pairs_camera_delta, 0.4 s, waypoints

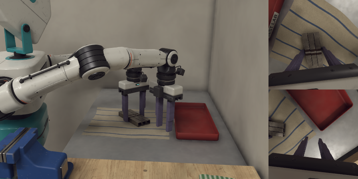R 112 135 1063, -1 95 30, 59 25 -77, 44. L -1 118 1250, 0 95 30, -81 17 -55, 76. Base. Camera 505, 0 -95 -30

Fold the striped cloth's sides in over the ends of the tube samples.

R: position x=-1 y=-1 z=+0 rotation rx=+0.0 ry=-0.1 rz=-0.5 grip=+1 | L: position x=+0 y=-15 z=-5 rotation rx=-0.1 ry=+0.1 rz=+0.1 grip=-1 | base forward=+0 left=+0 turn_left=+0.0
